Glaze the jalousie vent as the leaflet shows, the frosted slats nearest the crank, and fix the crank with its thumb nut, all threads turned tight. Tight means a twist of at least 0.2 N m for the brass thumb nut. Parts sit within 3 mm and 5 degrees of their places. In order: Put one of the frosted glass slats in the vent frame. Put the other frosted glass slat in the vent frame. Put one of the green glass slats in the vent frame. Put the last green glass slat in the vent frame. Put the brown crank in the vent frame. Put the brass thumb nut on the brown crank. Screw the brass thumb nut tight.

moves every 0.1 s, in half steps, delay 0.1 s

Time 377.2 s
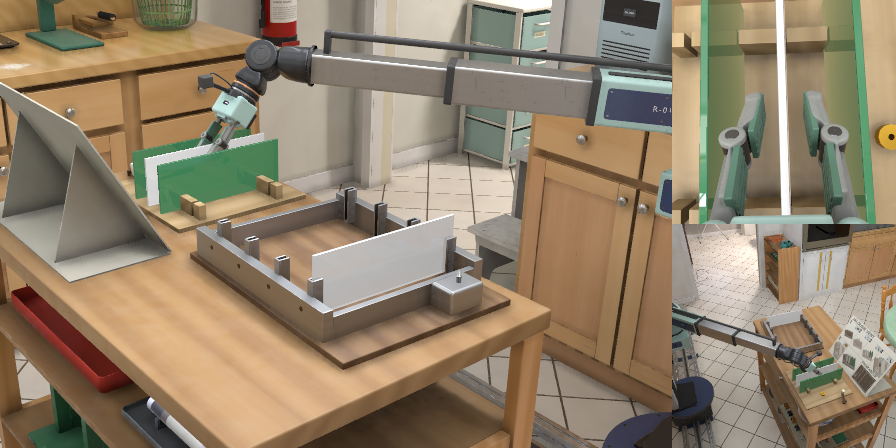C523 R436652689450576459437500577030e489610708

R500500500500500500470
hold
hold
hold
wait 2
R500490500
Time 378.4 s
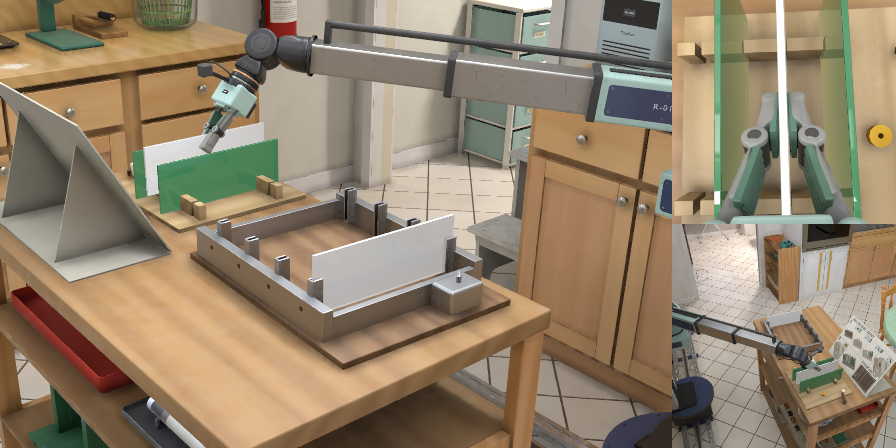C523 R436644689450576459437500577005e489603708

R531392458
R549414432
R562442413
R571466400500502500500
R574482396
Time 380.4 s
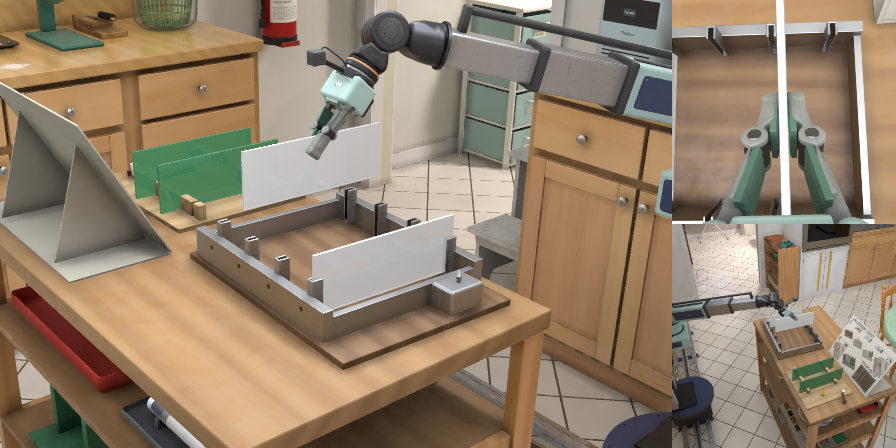C523 R494622608448576461440500580005e548584635

R567524409
R553536428
R533540453
R516536477
R507522491
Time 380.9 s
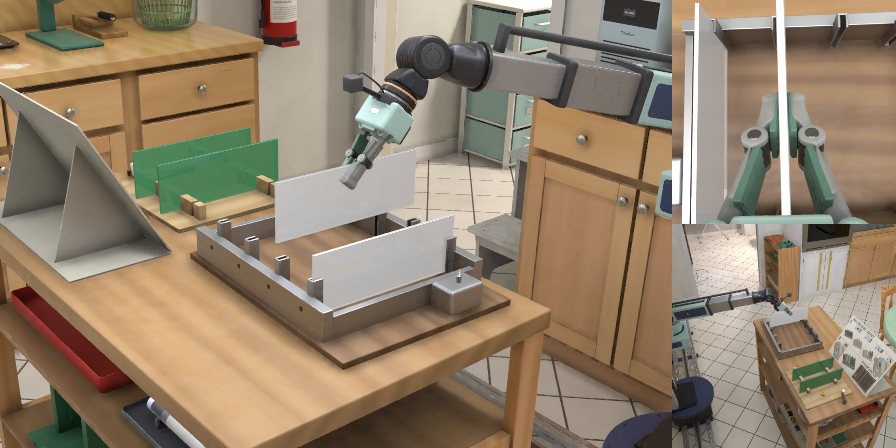C523 R507628590448576461440500580005e560590620

hold
hold
hold
R500500502500502500500
R500504502
R500508502
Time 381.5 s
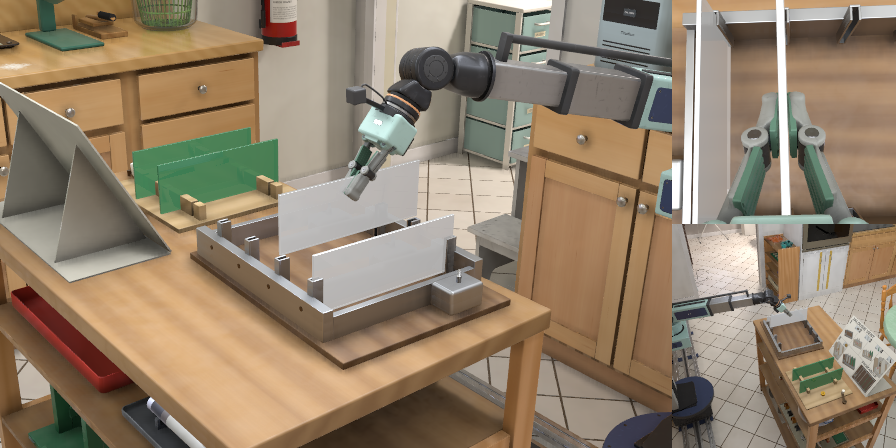C523 R508631589448576461440500580005e561592619

R500512502
R500518500
R502524500
R500538500500502502500
R502550502
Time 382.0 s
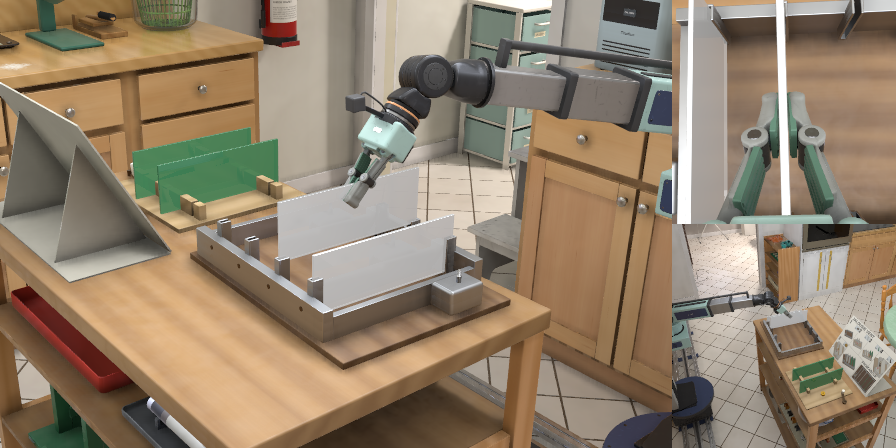C523 R508635589448576461440500580005e561595619

R502556502
R500552502
R500540502
R500528500
hold
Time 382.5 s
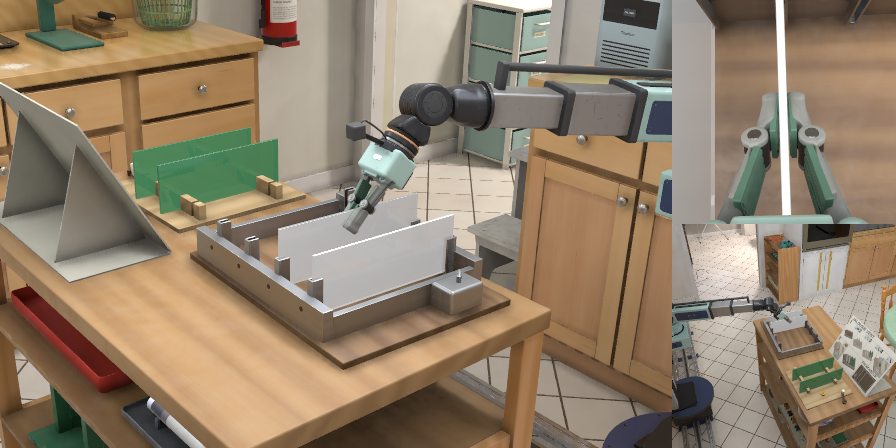C523 R508646589447575461441500580005e562605619

hold
hold
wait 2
R500502500500500500524
hold
hold
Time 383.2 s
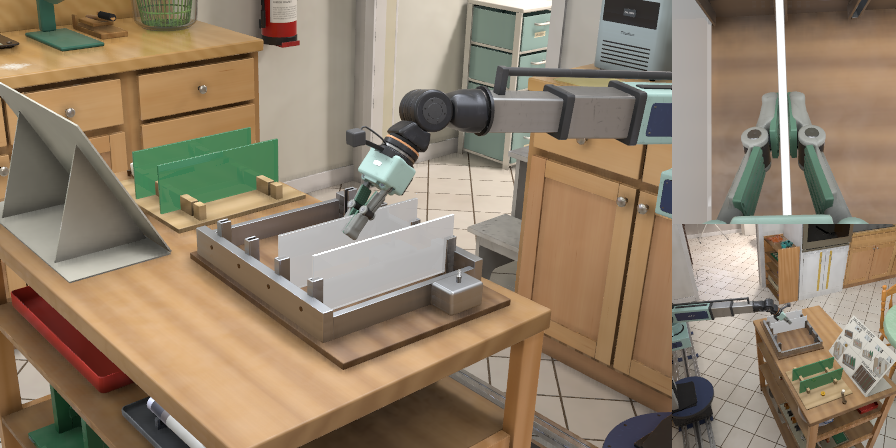C523 R508648589447576461441500581007e562607619

hold
hold
hold
R502490502
R506474506
R511448509
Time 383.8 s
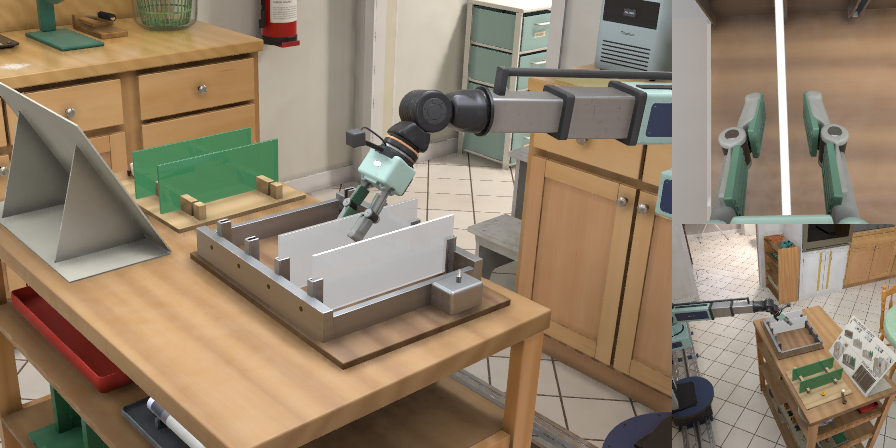C523 R508648589447576461441500581030e562607619

R515420515
R506406532
R488406555
R464420577
R447436590500498500500
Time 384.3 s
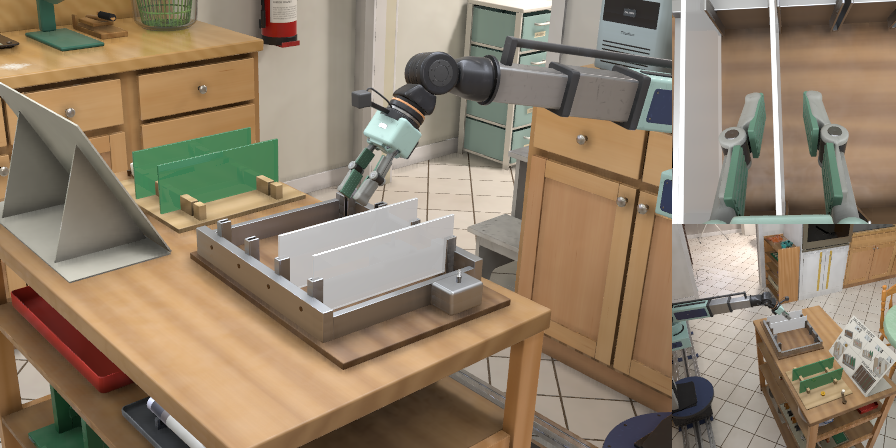C523 R510631594447576462441500581030e563593623

R435452597
R430464602500498500500
R426472602500498500500
R426476602
R424478602500498500500
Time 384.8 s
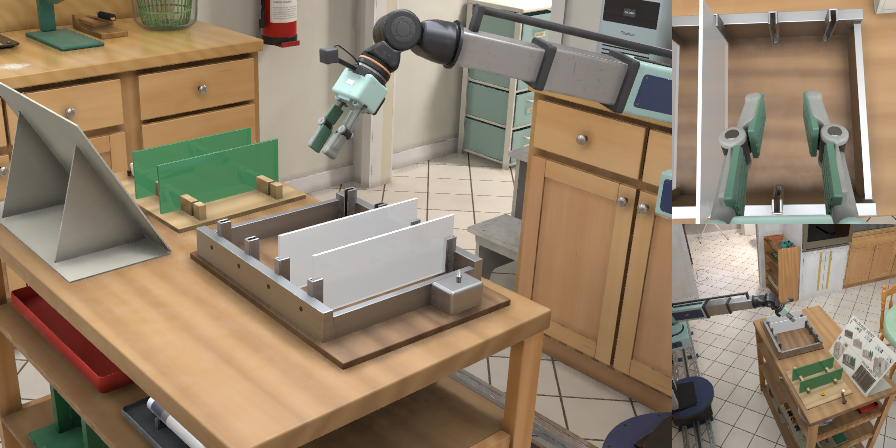C523 R496620615448576461440500580030e549583641

R424480602500498500500
R424482602500498500500
R424482602500498500500
R424482602500498500500
R424482602
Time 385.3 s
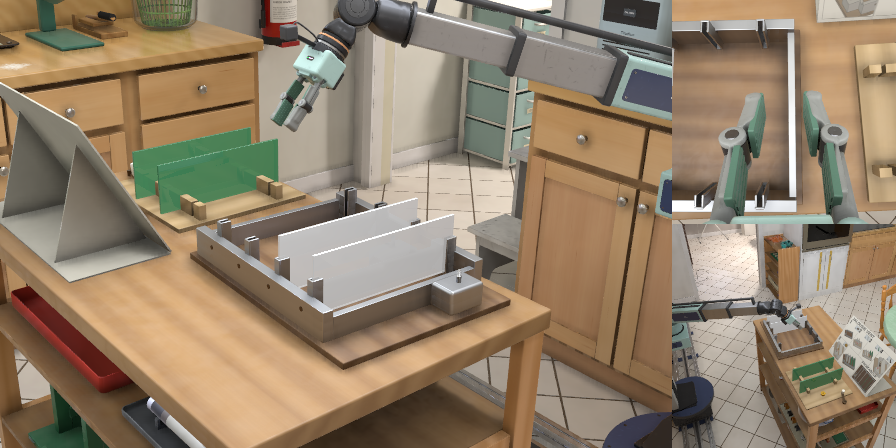C523 R478616638449576460438500579030e532579661

R424482602500498500500
R424482602
R424480602500498500500
R424482602
R427482596
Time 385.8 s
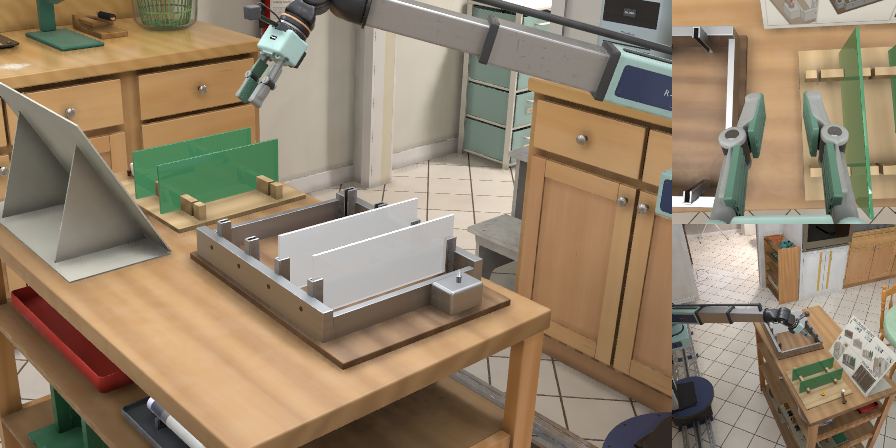C523 R461612661449576459437500578030e514575682

R433484589
R446486574
R460490553
R476494532
hold
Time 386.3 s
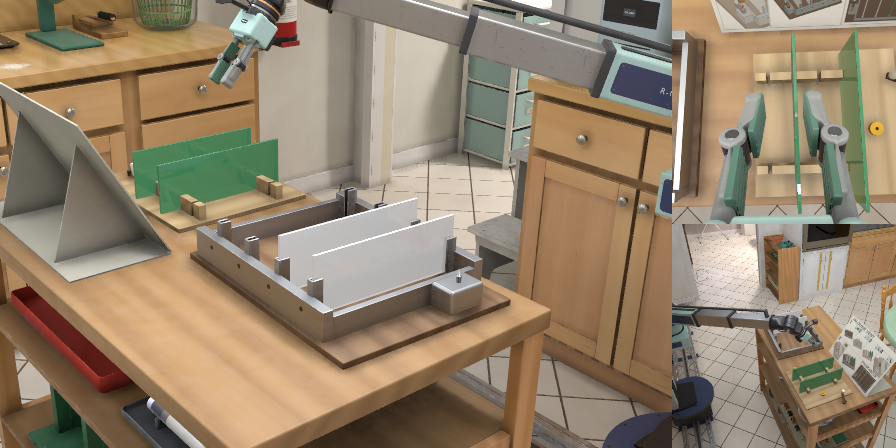C523 R447608679450576459437500577030e500571698

hold
R500500500
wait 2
R498516500
R498534498
R496562498
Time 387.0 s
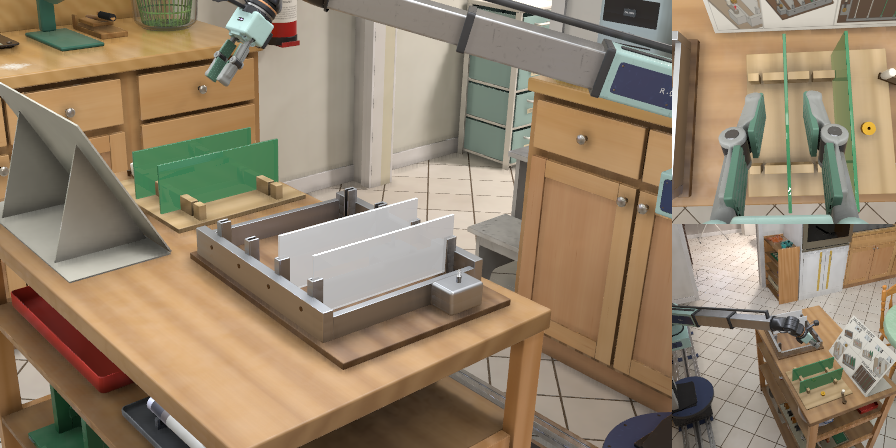C523 R446609681449576459437500578030e498571700

R496582496
R496602496
R496610496
R496616496
R496614498
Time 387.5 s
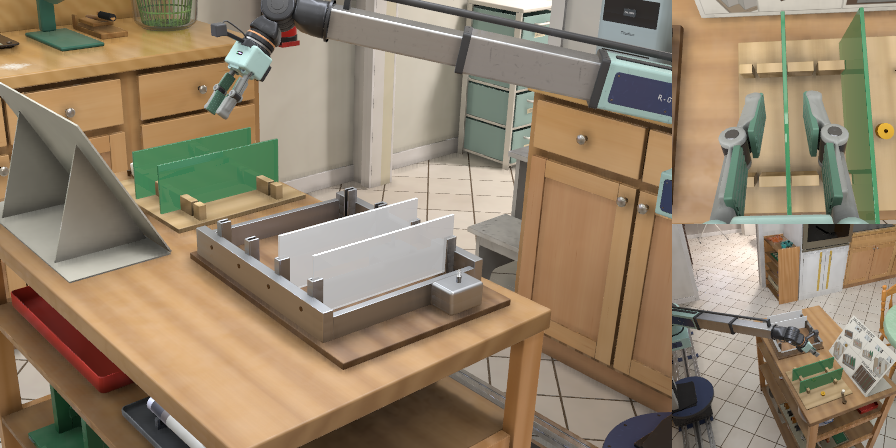C523 R445627680450576459437500577030e498588699

R498602500
R500586500
R502564500
R500546500
R500528500
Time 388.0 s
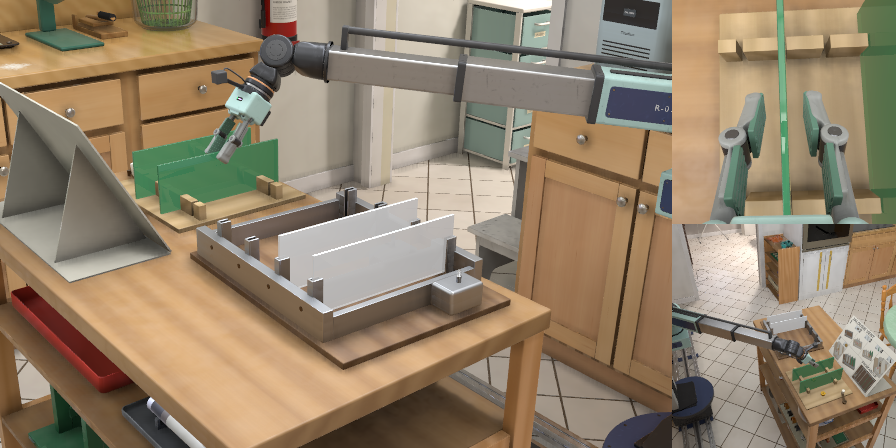C523 R444648680449576459437500578030e497607699

hold
hold
hold
R500500500500500500470
hold
hold
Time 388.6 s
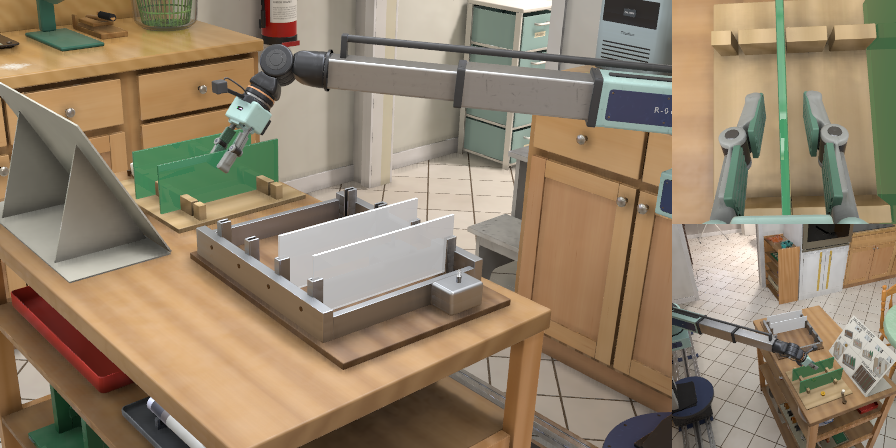C523 R444652680449576459437500578030e497610699

hold
hold
hold
R500496500
R500482500
R500462500
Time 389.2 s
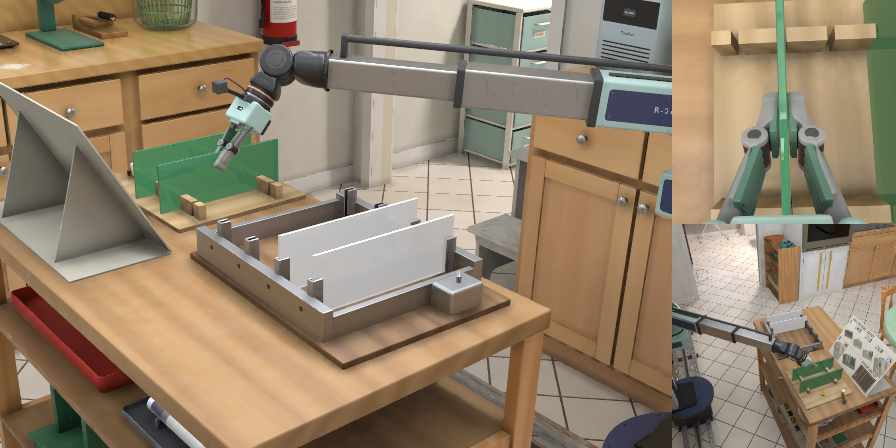C523 R444652680450576459437500577005e497610699

R500432500
R504410498
R515398483
R527396462
R545416436
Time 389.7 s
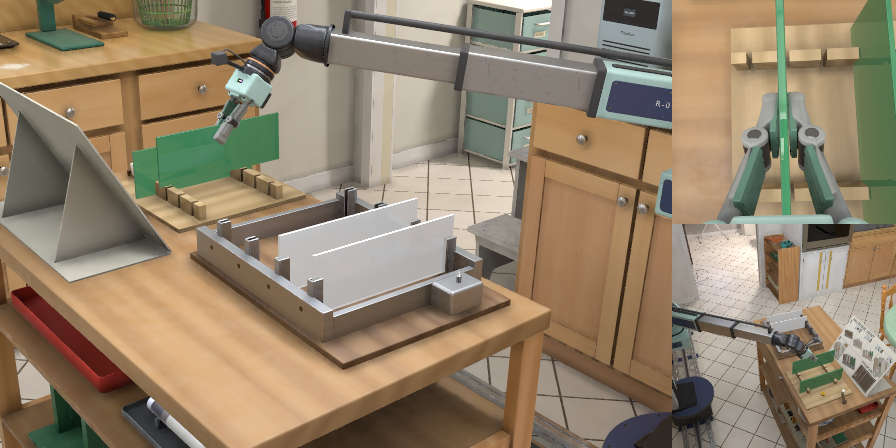C523 R445636678450576459437500578005e498597698

R558438417
R567464403500502502500
R570482396
R570492396500502500500
R570494396
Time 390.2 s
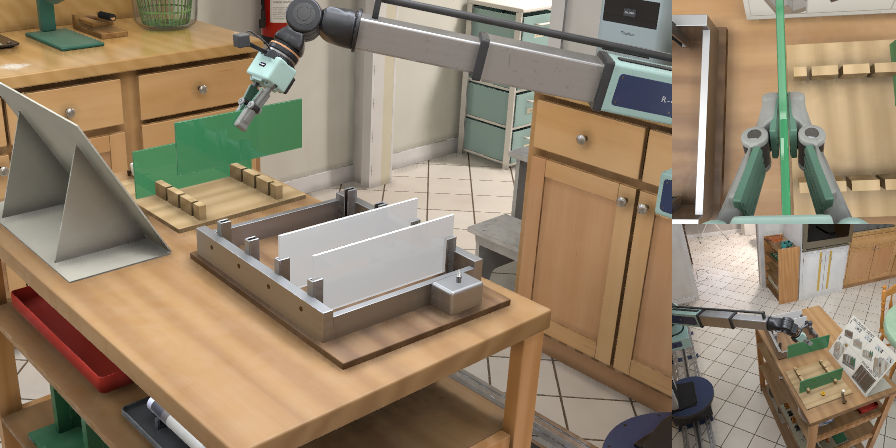C523 R459625659449576460438499578005e511586682

R572496396498502500500
R572498396498502500500
R572498396
R570498396500502500500
R572500396
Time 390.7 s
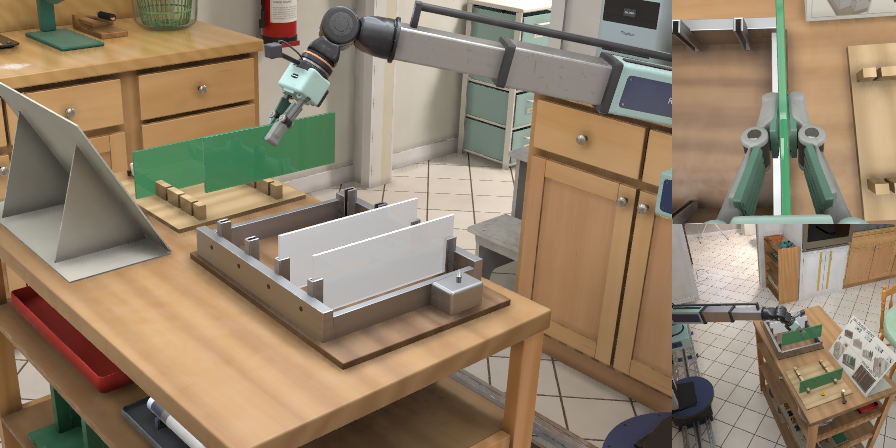C523 R475625636448576460439500579005e527586661

R572500396
R570504398
R567508403
R556518418
R543524437
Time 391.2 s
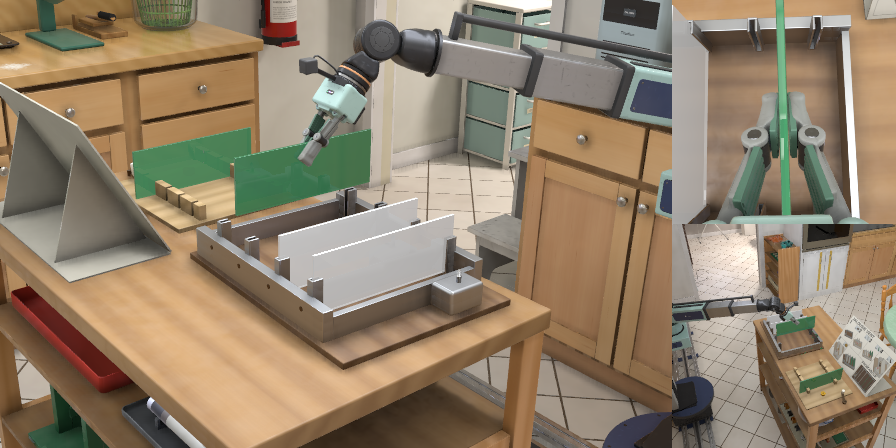C523 R490626613448576461440500580005e543588641

R527524462
R515522483
R506512496
hold
R500498500500502500500
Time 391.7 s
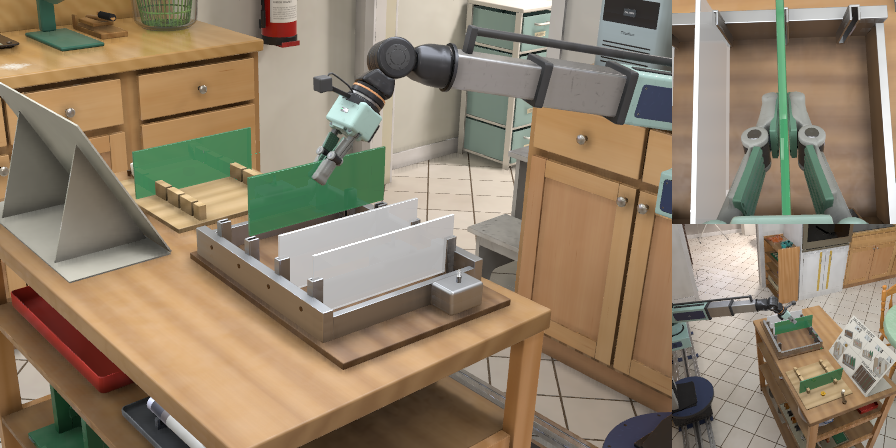C523 R495631607448576460440500580005e549592634

R500498500
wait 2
R502498500
R502500500
R502504500
R502510500
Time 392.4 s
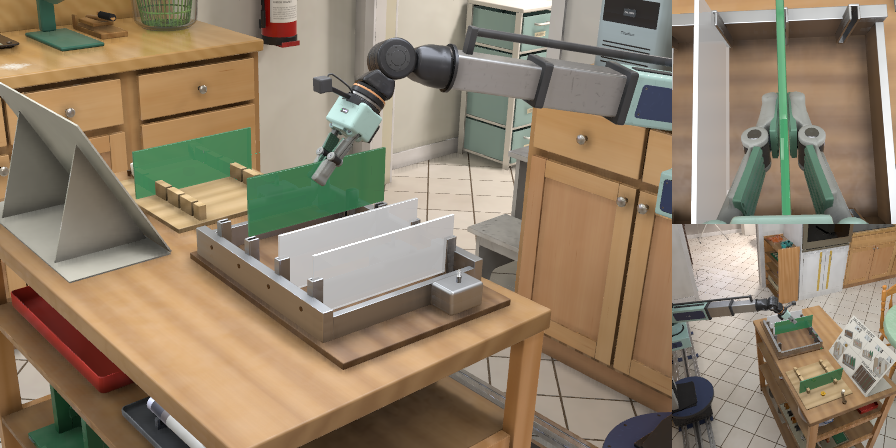C523 R495631607448576461440500580005e549593634

R502518500
R500526500
R500538500
R500550502
R502556502
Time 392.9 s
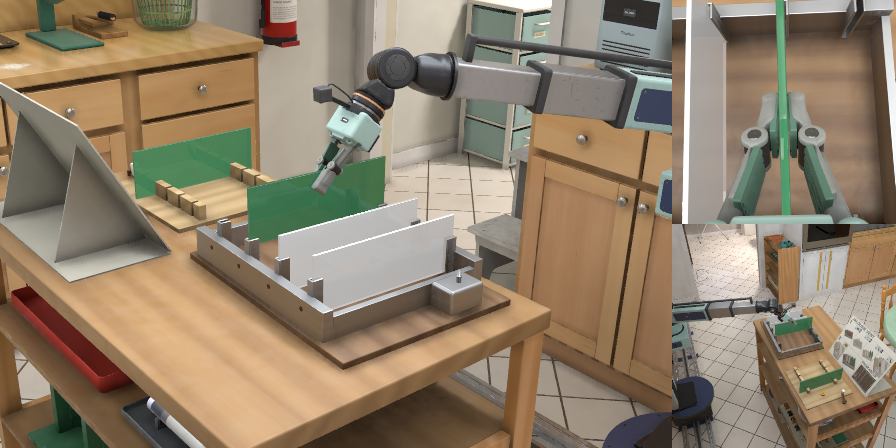C523 R495636606448576461440500580005e549597634

R502552502
R502542500
R500526500
R502514500
hold
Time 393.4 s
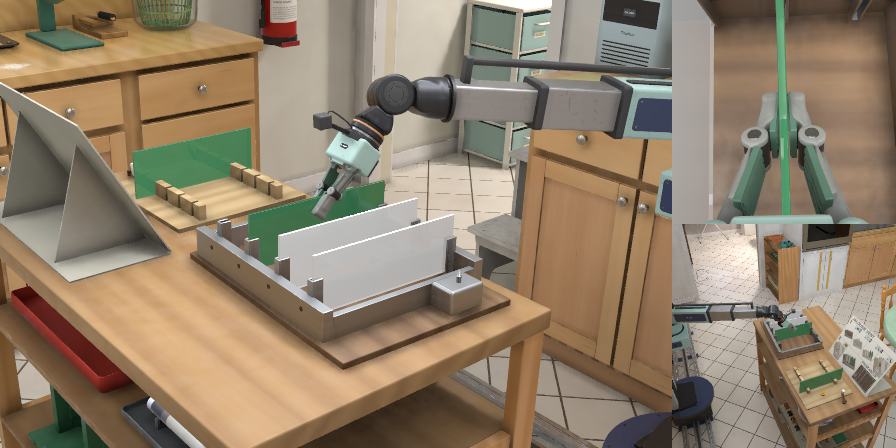C523 R495647606448576461440500580005e549606634

hold
R500500500500500500524
hold
hold
hold
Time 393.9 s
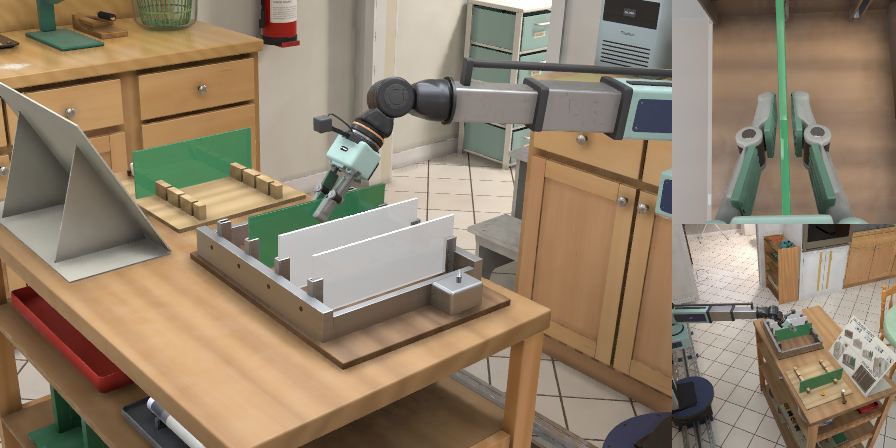C523 R495648606447576461440500580022e549607634

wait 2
R500498502
R504482504
R509460507
R513430513
R514410523
